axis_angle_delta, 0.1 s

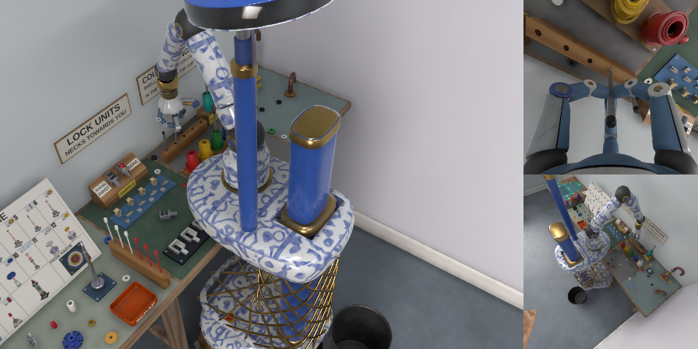R 475 -109 129, 1 0 -100, -2 100 0, 4, tips 0 -11 131, 9 5 132, -8 5 132. Base. Camera -625 876 1376, 40 -56 -72, -81 -58 0

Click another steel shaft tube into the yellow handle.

position: -2.8 -0.8 2.5; rotation: -0.02 0.06 -1.00 8.0; gripper: 0.0; thumb: 0.0 0.8 -0.5; index: -1.1 -0.6 -0.8; middle: 1.1 -0.6 -0.8
base: 0.0 0.0 0.0
